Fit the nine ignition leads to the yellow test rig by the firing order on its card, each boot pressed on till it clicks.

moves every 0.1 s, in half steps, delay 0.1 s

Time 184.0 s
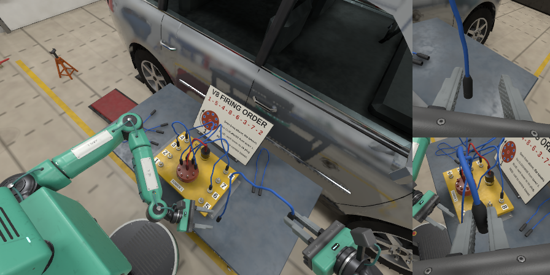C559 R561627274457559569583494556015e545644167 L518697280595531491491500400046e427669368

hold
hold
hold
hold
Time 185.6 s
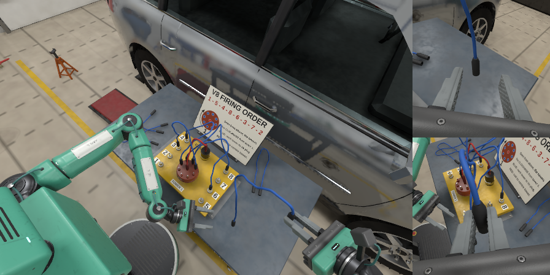C559 R561627274457559569583494556015e545644167 L518697280595531491491500400046e427669368

hold
hold
hold
hold
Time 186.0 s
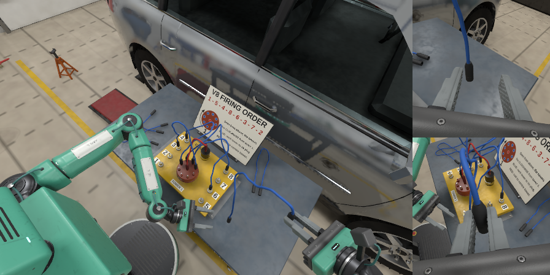C559 R561627274457559569583494556015e545644167 L518697280595531491491500400046e427669368

hold
hold
hold
hold
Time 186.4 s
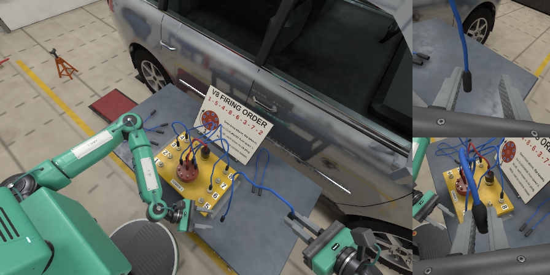C559 R561627274457559569583494556015e545644167 L518697280595531491491500400046e427669368

hold
hold
hold
hold
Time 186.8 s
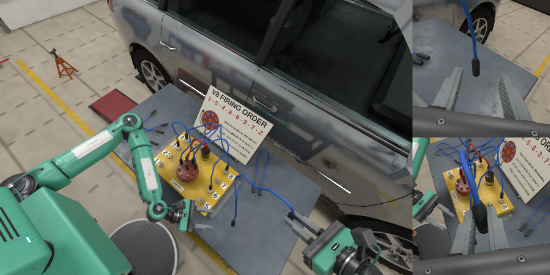C559 R561627274457559569583494556015e545644167 L518697280595531491491500400046e427669368

hold
hold
hold
hold
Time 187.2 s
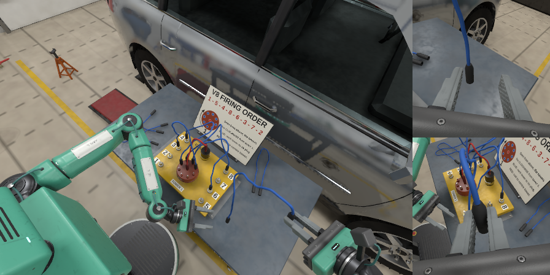C559 R561627274457559569583494556015e545644167 L518697280595531491491500400046e427669368

hold
hold
hold
hold
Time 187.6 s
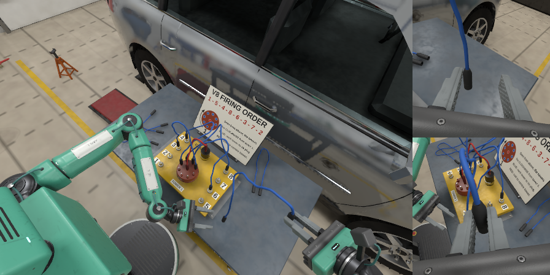C559 R561627274457559569583494556015e545644167 L518697280595531491491500400046e427669368

hold
hold
hold
hold
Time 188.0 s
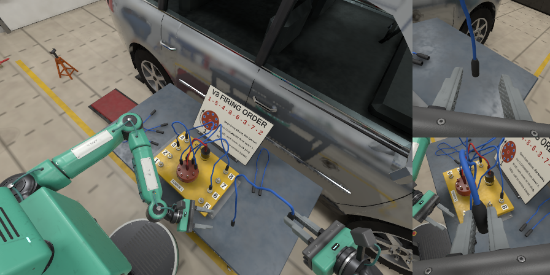C559 R561627274457559569583494556015e545644167 L518697280595531491491500400046e427669368

hold
hold
hold
hold
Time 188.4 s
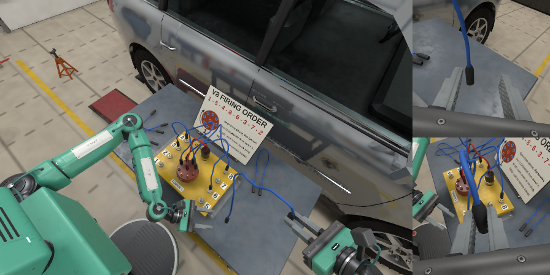C559 R561627274457559569583494556015e545644167 L518697280595531491491500400046e427669368

hold
hold
hold
hold
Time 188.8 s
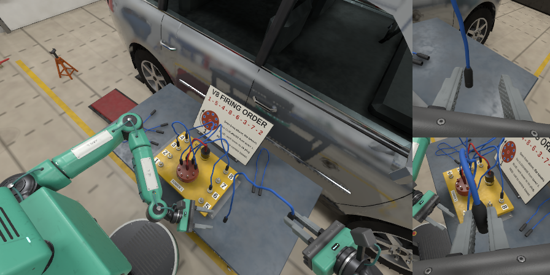C559 R561627274457559569583494556015e545644167 L518697280595531491491500400046e427669368

hold
hold
hold
L504506499497500503500
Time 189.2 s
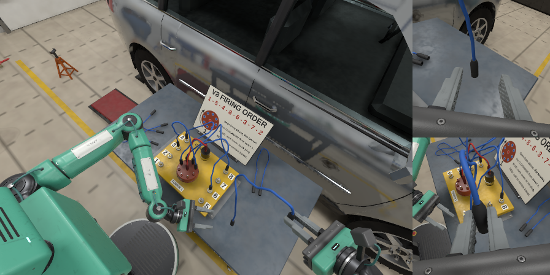C559 R561627274457559569583494556015e545644167 L518697280595531491491500400046e427669368

L514516501494500505500
L524530504491498508500
L531542506489498512500
L542550504485498520500
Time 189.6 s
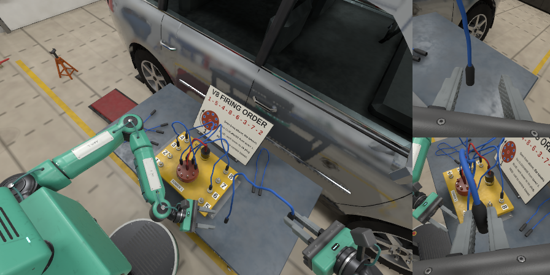C559 R561627274457559569583494556015e545644167 L520700280594533491491497400046e428672368

L554554502484498524500
L557546497488500520500
L553534495493500511500
L545520494498500504500
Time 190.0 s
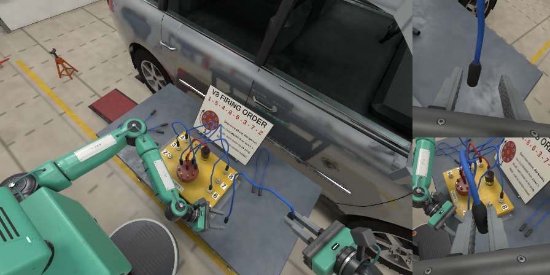C559 R561627274457559569583494556015e545644167 L531711281588545488494485401046e432673363

L537514495
L529508494
L523506497
L512502498
